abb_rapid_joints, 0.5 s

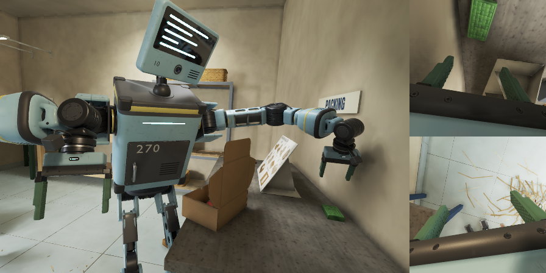R joints 108 65 -77 134 -107 93 -101, 436 -283 170, 33 -6 -94, -20 -98 -1, 110. L joints 138 58 -125 63 92 -95 -47, 503 605 165, -25 27 -93, -74 -67 0, 82. Torso joints 412. Base. Camera 909 -240 391, -86 49 -12, 49 87 5
T_ROB_R: MoveAbsJ [108.3,65.3,-76.5,134.1,-107.4,92.8,-101.5], vmax, fine, tool0;
T_ROB_R: g_MoveTo 110.0;
T_ROB_L: MoveAbsJ [137.7,58.1,-125.4,63.4,91.9,-95.4,-46.9], vmax, fine, tool0;
T_ROB_L: g_MoveTo 82.4;
Set_torso [412.0];
Set_base [0.0,0.0,0.0];

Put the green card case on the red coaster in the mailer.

T_ROB_R: MoveAbsJ [109.0,65.3,-76.0,134.2,-106.7,93.3,-101.5], vmax, fine, tool0;
T_ROB_L: MoveAbsJ [127.0,57.2,-123.8,61.1,91.5,-86.2,-45.2], vmax, fine, tool0;
Set_torso [408.0];
Set_base [-0.2,0.0,0.0];
